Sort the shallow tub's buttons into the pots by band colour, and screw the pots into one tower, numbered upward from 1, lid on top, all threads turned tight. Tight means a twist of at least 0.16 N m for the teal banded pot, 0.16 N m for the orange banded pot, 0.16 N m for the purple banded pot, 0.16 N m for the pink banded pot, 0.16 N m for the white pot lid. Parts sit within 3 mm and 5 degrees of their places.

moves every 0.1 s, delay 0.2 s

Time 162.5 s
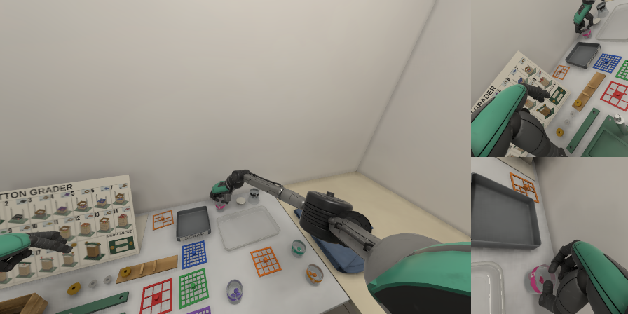C529 R486642394505599513407500538007t517531606i518562608m506543568r490541560l479540555e553574315 L400592291500600500489500401096t515512623i524395624m506394625r490460566l478461560e378542184

R501495499r500500502l500500502
R503489498499500500500
R511482495498500500500r500500501
R520477492497500501500l500499501e531491500
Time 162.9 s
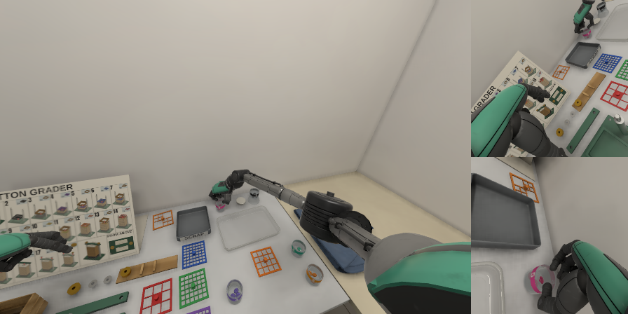C529 R486641394505599513407500538012t517528606i517566608m506543574r490540565l478540558e554574315 L400592291500600500489500401096t515512623i524395624m506394625r490460566l478461560e378542184

R531473487496500502500e543489497
R539472483494500502500
R543472481493500502500
R541475482494500502500l501500500
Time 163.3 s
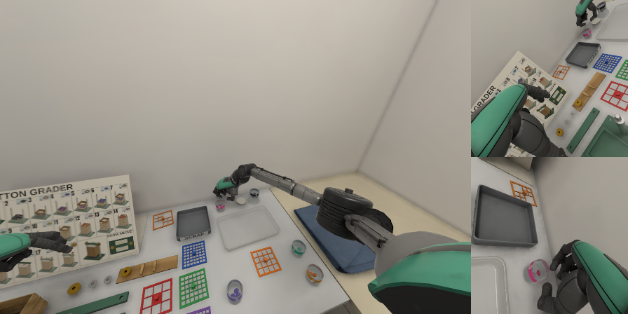C529 R493632391504599510407500538012t517528606i517566608m506543574r490540566l478539559e566571315 L400592291500600500489500401096t515512623i524395624m506394625r490460566l478461560e378542184

R534480485495500502500
R525485489495500502500
R514491493
R506496497498500500500
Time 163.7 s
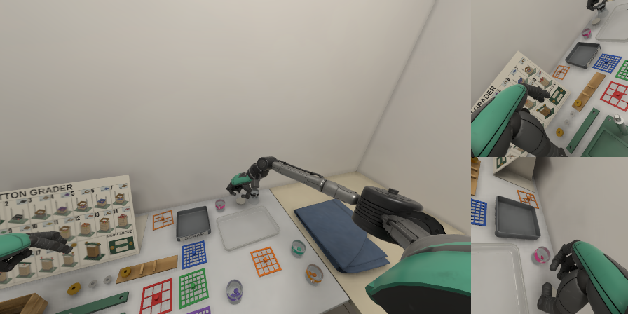C529 R509622383501600503407500538012t517528606i517566608m506543574r490540566l479539559e583566310 L400592291500600500489500401096t515512623i524395624m506394625r490460566l478461560e378542185

hold
hold
R500500500
hold
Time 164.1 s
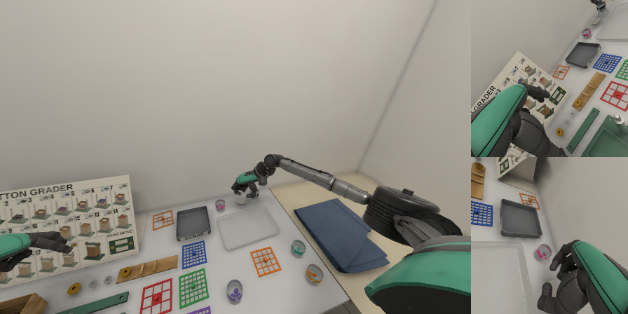C529 R513620381500600500407500538012t517528606i517566608m506543574r490540566l479539559e586565308 L400592291500600500489500401096t515512623i524395624m506394625r490460566l478461560e378542184

hold
Rt500498504i500504505m499500504
Rt500487514i500516515m499505523
Rt500473518i502530517m498528544
Rt500468513i505532510m499552545
Rt500473504i505522502m500552528
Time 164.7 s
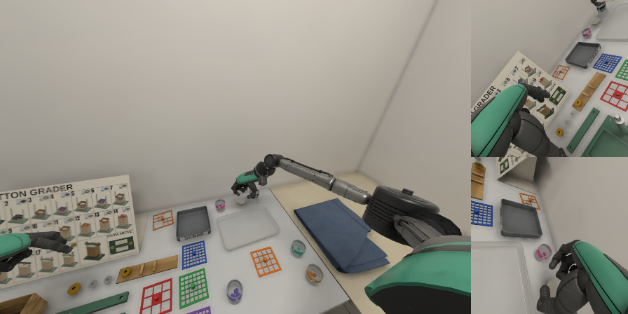C529 R513620381500600500407500538024t518521616i517576619m506544588r490540566l479539559e586565308 L400592291500600500489500401096t515512623i524395624m506394625r490460566l478461560e378542184

Rt498485499i505510499m503538509
Rt498493498i503503499m502519500
hold
R501500501t499503501i500496501m500498499
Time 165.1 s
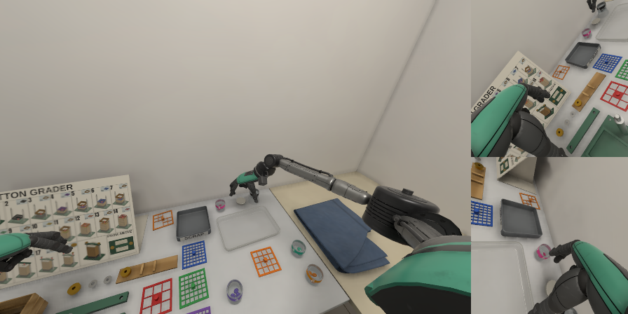C529 R513620381500600500407500538096t517490624i523605625m506601626r490540566l479539559e586565309 L400592291500600500489500401096t515512623i524395624m506394625r490460566l478461560e378542184

R504502506500503500500t499509501i500490501m500490500
R508504513500507500500t500515501i500485501m500488500
R514508525500513500500t500513500i500488500m500488500
R519511537500519500500t500510500i500489500m500488500
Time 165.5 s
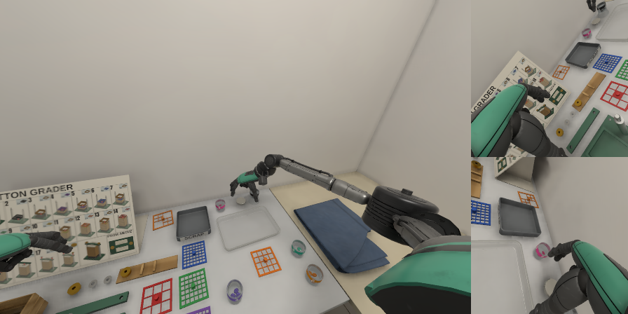C529 R514621383500600500408500540089t515494625i524598626m506599625r490540566l479539559e586565309 L400592291500600500489500401096t515512623i524395624m506394625r490460566l478461560e378542185

R524514546500523500500t500502500i500499500m500498500
R526515549501524500500t500507500i500496500m500496500r500500498l500500499
R523513542501521499500t500504500i500497500m500496500r500500501l500500501
R517509531501516499500i500498500m500497500r499500500l500499500
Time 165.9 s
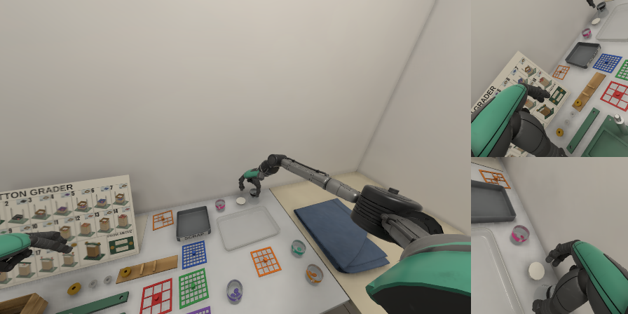C529 R522625398499600499423500563067t515505625i524587626m506589625r490540566l479539559e581566311 L400592291500600500489500401096t515512623i524395624m506394625r490460566l478461560e378542184

R510505518501510499500i500499500m500499500r500500501l500500501
R505502509t500502500i500499500m500499500
Rt500505500i500498500m500497500r500500498l500501498
Rt500501500i500499500m500499500r499500500l501500500
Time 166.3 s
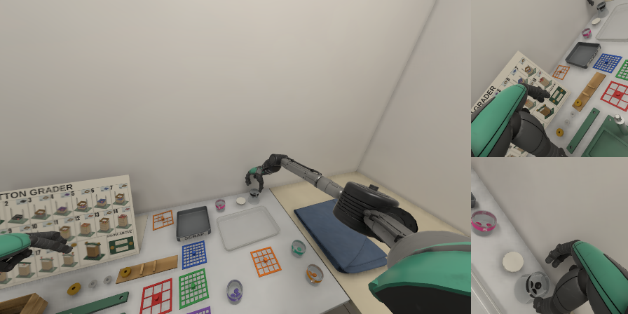C529 R529629409500600499437500577060t515509625i524585626m506585625r490540566l479539560e573567314 L400592291500600500489500401096t515512623i524395624m506394625r490460566l478461560e378542184

Rt500499500r500500501l500500501
Rl500499501
R500501500
R499507500
R498513499
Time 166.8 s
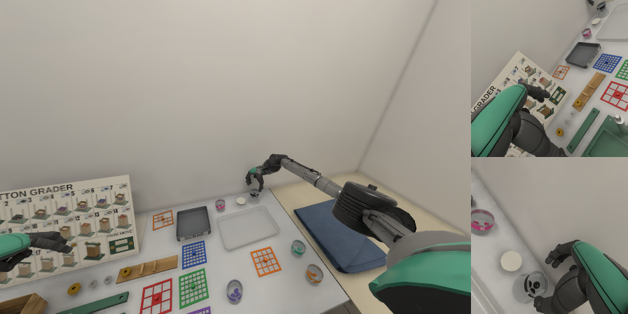C529 R529629409500600500437500577058t515511625i524583626m506584625r490540566l479539560e572567314 L400592291500600500489500401096t515512623i524395624m506394625r490460566l478461560e378542184

R499520499
R500523500
R499519500
R500511500
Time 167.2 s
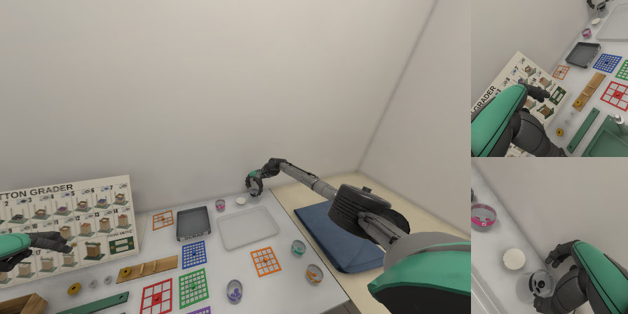C529 R529635409500600500437500577058t515510625i524583626m506584625r490540566l479539560e570569314 L400592291500600500489500401096t515512623i524395624m506394625r490460566l478461560e378542184

R500504500
Rt500503500i500498500m500497500
Rt500505500i500495500m500495500
Rm500495500
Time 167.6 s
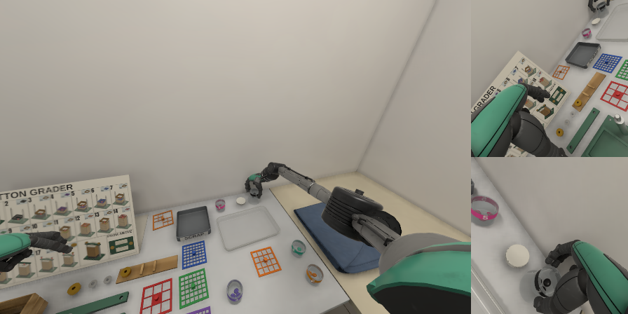C529 R528640409500600500437500577058t515510625i524583626m506584625r490540566l479539560e567571314 L400592291500600500489500401096t515512623i524395624m506394625r490460566l478461560e378542184

Rt500504500i500495500m500495500
Rt500504500i500495500m500495500
Rt500504500i500495500m500495500
Rt500504500i500494500m500495500
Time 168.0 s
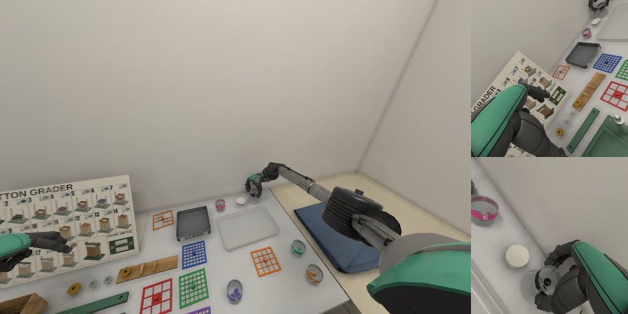C529 R528640409500600500437500577048t515515625i524578626m506578625r490540566l479539560e567571314 L400592291500600500489500401096t515512623i524395624m506394625r490460566l478461560e378542184

Rt500499500i500497500m501500500
Rt500507499i500497499m500497499r500500499
Rt501516497i499494498m500494498r500500497l501501498
Rt502522495i499491498m499491497
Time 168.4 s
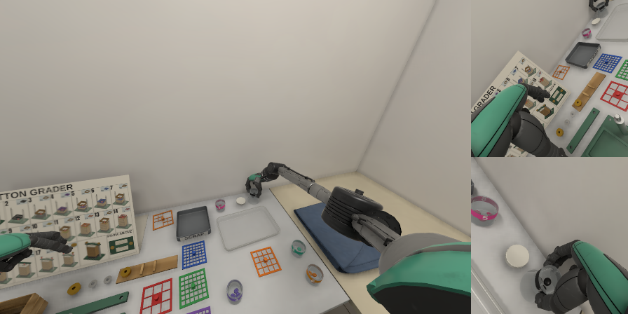C529 R528640409500600500437500577044t515515625i524574626m507575626r490540566l479539560e567571314 L400592291500600500489500401096t515512623i524395624m506394625r490460566l478461560e378542184

R500497500r500500497l501501497
R500494500t501520496i499489498m500489497r500500497
R500488500l500500498e509493501
R500484499r500500497l500500498e511492501
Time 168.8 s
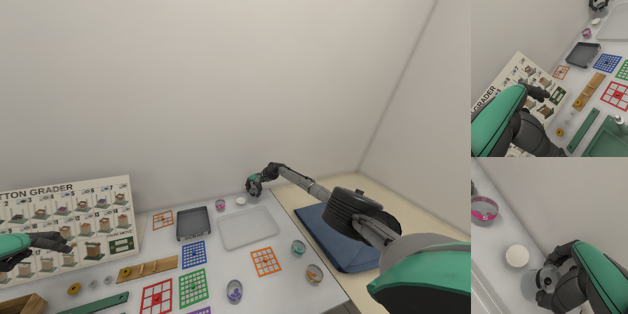C529 R528639409500600500437500577040t516519624i524574625m506575625r490540563l479540557e567571314 L400592291500600500489500401096t515512623i524395624m506394625r490460566l478461560e378542184

R500484498r500500497l500500498e511493500
R498487496
R494489488t501520496r500501497l500501498
R489489477
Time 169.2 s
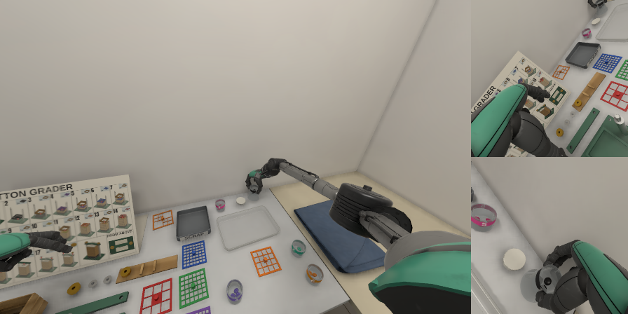C529 R528633409500600500437500577040t515518624i524573625m506575625r491540560l479540554e571568314 L400592291500600500489500401096t515512623i524395624m506394625r490460566l478461560e378542184

R483490463
R478493453500500501500r499501498l500501498
R474497446
R472498443
